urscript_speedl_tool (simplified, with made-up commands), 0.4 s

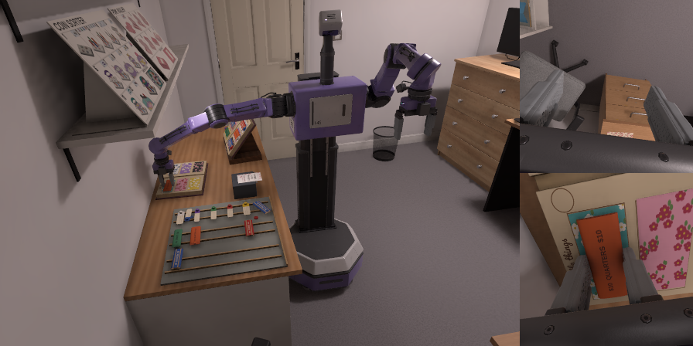R -531 842 1390, 0 100 0, 100 0 7, 38. L 474 474 1001, 0 100 0, 99 0 10, 94. Base. Camera 884, -4 51 86, 100 8 0

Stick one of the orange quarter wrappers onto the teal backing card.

right: speedl(in_tool([0.000, 0.000, -0.002, 0.00, 0.00, 0.00]), a=5)
right: rq_move(110)
left: speedl(in_tool([0.000, 0.000, 0.000, 0.00, 0.00, 0.00]), a=5)
left: rq_move(0)
set_base([0.000, 0.000, 0.000])
